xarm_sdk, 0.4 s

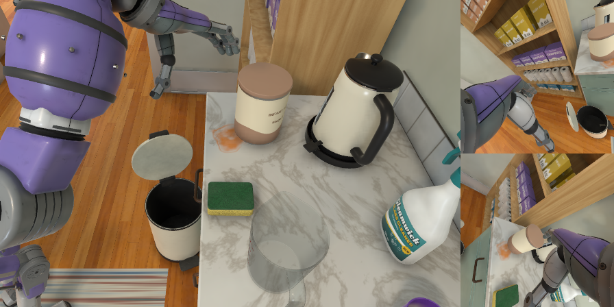R 540 -434 1131, 4 -34 -94, 100 9 1, 96, tips 15 -37 106, 21 130 107, 4 131 108, -13 131 104. L 484 -29 1151, 0 0 -100, -100 0 0, 96, tips 15 12 123, 21 -106 124, 4 -106 125, -13 -107 122. Camera 253 -762 1448, 50 41 -76, 69 -72 6
right.set_servo_cartesian([539.6, -433.9, 1130.7, 179.2, 20.2, 94.8])
right.set_gripper_position(850)
right.move_thumb(15.5, -36.5, 105.8)
right.move_index(21.0, 129.9, 106.9)
right.move_middle(3.8, 130.7, 108.3)
right.move_ring(-12.7, 130.7, 104.1)
left.set_servo_cartesian([484.0, -28.8, 1151.4, 180.0, 0.0, -89.9])
left.set_gripper_position(850)
left.move_thumb(15.1, 12.0, 123.1)
left.move_index(21.1, -105.7, 124.2)
left.move_middle(4.0, -106.2, 125.3)
left.move_ring(-12.5, -106.9, 121.5)

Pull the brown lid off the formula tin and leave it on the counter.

right.set_servo_cartesian([574.8, -434.3, 1119.3, 179.3, 23.7, 95.9])
right.move_thumb(15.3, -36.3, 105.6)
right.move_index(21.0, 130.1, 106.9)
right.move_middle(3.9, 129.9, 108.2)
right.move_ring(-12.6, 130.7, 104.1)
left.set_servo_cartesian([484.0, -28.9, 1151.5, 180.0, 0.0, -89.9])
